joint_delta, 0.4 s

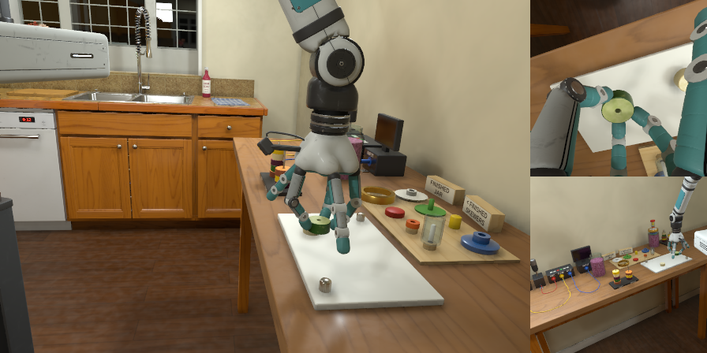R joints -15 51 97 0 32 -25, 590 142 88, 0 0 -100, 77 64 0, 31, tips 0 -25 145, 107 -35 134, 14 18 146, -14 19 146, -107 -34 134. Torso joints 888. Camera 624 -451 341, -21 93 -30, 97 23 5

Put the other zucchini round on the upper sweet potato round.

R407452515501535593485t500513493i491503507m493490494r508490494l509503506
